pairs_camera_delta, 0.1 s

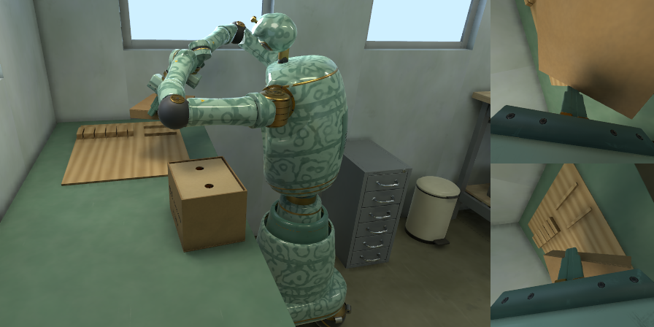R -281 -284 1503, -54 66 53, 82 54 16, 0. L -322 -178 1288, -57 75 33, 81 59 7, 0. Base. Camera 617, 4 -90 -43

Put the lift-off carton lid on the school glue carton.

R: position x=+9 y=+9 z=-22 rotation rx=-1.1 ry=+0.3 rz=+0.7 | L: position x=+6 y=+3 z=-8 rotation rx=+0.6 ry=+1.9 rz=+0.8 | base forward=+0 left=+0 turn_left=+0.0
